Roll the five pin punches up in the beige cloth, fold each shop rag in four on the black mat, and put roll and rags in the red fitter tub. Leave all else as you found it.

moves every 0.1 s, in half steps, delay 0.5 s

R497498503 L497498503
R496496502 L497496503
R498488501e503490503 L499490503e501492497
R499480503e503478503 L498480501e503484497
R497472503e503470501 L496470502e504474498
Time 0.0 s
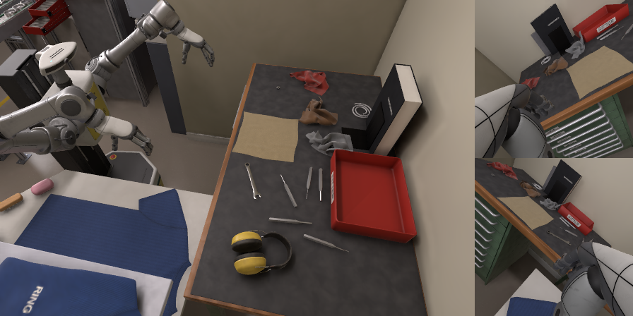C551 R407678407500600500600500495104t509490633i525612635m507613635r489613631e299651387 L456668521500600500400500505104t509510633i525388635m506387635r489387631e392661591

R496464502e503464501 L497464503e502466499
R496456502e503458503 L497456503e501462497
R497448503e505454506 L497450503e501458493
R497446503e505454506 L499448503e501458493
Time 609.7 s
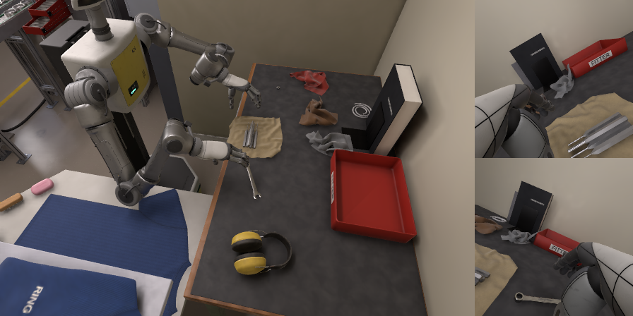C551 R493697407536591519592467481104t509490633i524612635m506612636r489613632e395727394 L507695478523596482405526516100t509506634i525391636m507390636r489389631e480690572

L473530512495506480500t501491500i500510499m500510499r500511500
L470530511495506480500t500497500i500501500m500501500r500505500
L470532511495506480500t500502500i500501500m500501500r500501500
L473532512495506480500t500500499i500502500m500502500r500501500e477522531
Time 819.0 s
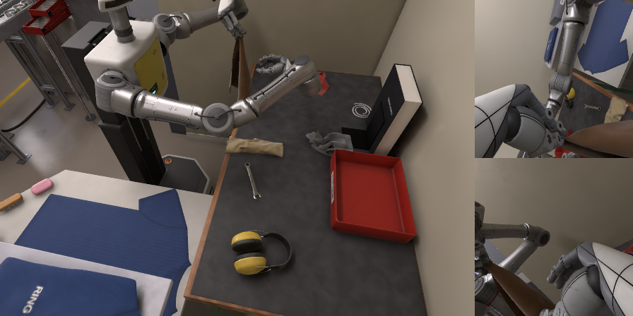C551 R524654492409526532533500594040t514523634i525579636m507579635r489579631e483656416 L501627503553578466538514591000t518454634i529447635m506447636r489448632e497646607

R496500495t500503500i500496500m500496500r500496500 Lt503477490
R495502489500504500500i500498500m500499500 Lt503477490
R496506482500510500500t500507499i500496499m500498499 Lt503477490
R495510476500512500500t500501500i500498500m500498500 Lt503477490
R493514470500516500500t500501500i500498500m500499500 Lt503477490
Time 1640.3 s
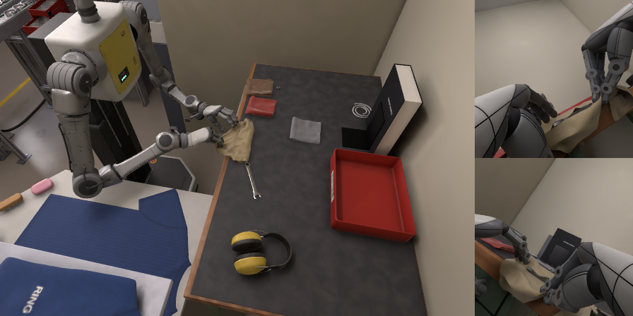C551 R480720450567571521572431506000t518547635i529552635m505552636r489551631e353718398 L489725474566553448452584526074t511495634i525404635m506404635r489403631e393727577

Rt503528487 L499500489499500498500i500499500
Rt503528488 L499502489
Rt503528488 L500502491
Rt503528487 L498500492
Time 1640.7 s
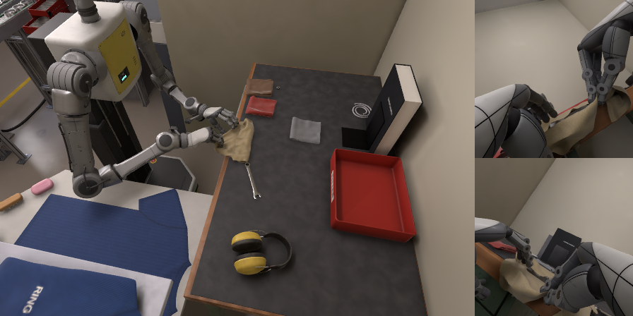C551 R480720450567571521572431506000t518546635i529552635m505552636r489551631e353718398 L489725472567553448453584525074t511495634i525404635m506403635r489403631e395728575

Rt503528487 L501498493497500499500
Rt503528487 L505498498496500495500m500501500r500501500
Rt503528487 L509498500496500495500t500498500i500501500
Rt503528487 L512498501498500495500t500501500i499500500
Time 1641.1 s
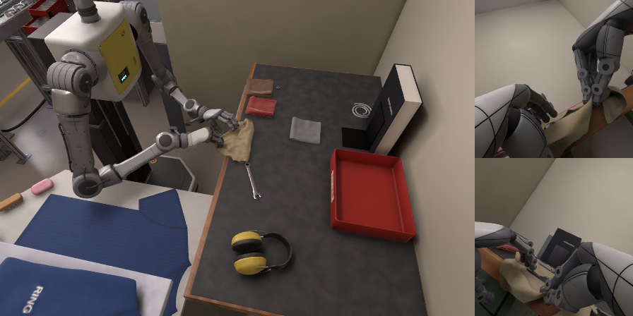C551 R480720450567571521572431506000t518546635i529552635m505552636r489551631e353718398 L490726470567553448453585525075t511495634i525403635m506403635r489403631e396728574

Rt503528487 L509498500498500495500t500499500i500501500r500501500
Rt503528488 L509498500496500495500t500495500i500503500m500502500
Rt503528488 L509500500496500495500t500501500i501500500m500500501r500501500
Rt503528487 L509498500498500495500t500496500i500503500m500502500
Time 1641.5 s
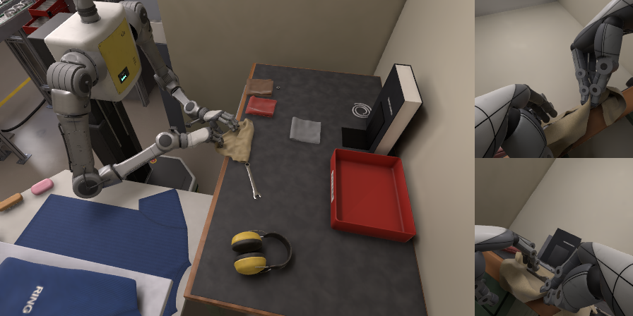C551 R480720450567571521572431506000t518547635i529552635m505552636r489551631e353718398 L491726468568550447455586523074t511494634i525403635m506404635r489403631e401727576

Rt503528487 L507498501t500499500m500502500r500503500
Rt503528487 L503496501i500502500m500501500
Rt503528487 L498494501t500494500i500504500m500502500r500505500
Rt503528487 L496492502501500502500t500499500i500502500m500503500r500502500
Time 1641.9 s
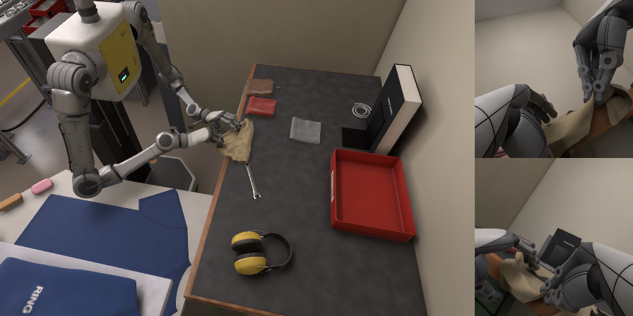C551 R480720450567571521572431506000t518547635i529552635m505552636r489551631e353718398 L493726468570546445458589521070t512492634i525405635m506405635r489404631e408725578

Rt503528487 L497494503t501497500i500505500m500505500r500504500
Rt503528487 L497494503t500498500m500505500r500503500
Rt503528488 L496494502501500502500t500496500i500502500m500501500r500505500
Rt503528488 L496494502t500492500i500504500m500501500r500505500
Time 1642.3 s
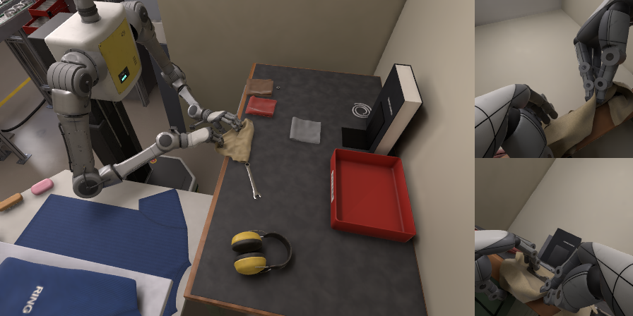C551 R480720450567571521572431506000t518547635i529552635m505552636r489551631e353718398 L495725468571545445459589520067t512490634i525407635m506406635r489407631e409725578

Rt503528487 L496494502501500502500t500493500r500505500
Rt503528487 L496494502501500502500t500493499i500504499m500502499r500504500
Rt503528487 L496492502501500502500t500495499i500504500m500504500r500504500
Rt503528487 L496492502503500501500t500494499i500504500m500504500r500504500
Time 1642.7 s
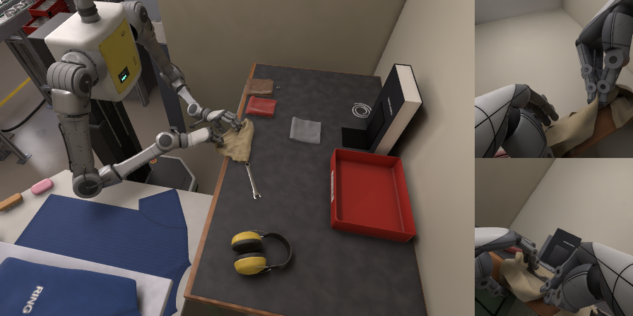C551 R480720450567571521572431506000t518547635i529552635m505552636r489551631e353718398 L494724468570546445458588521059t512487634i525412635m506411635r489412631e407725577

Rt503528487 L496494502501500502500t500495499m500503500
Rt503528487 Lt500495500i500504500m500503500r500503500
Rt503528487 Lt500496500i500504500m500504500r500503500
Rt503528488 Lt500496500r500503500
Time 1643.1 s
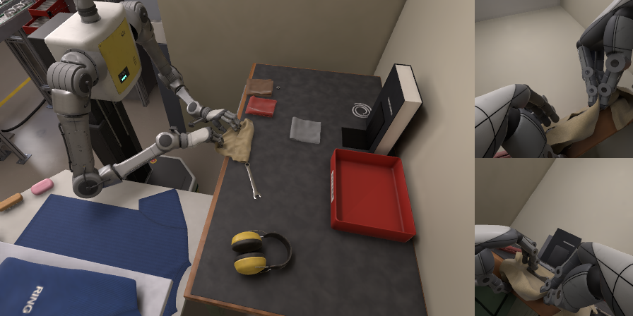C551 R480720450567571521572431506000t518547635i529552635m505552636r489551631e353718398 L494723468569548446457588522050t513481634i525416635m506413635r489417631e405726576

Rt503528488 L501498502t499503500i500498500r500498500
Rt503528487
Rt503528487 Lt499504500
Rt503528487
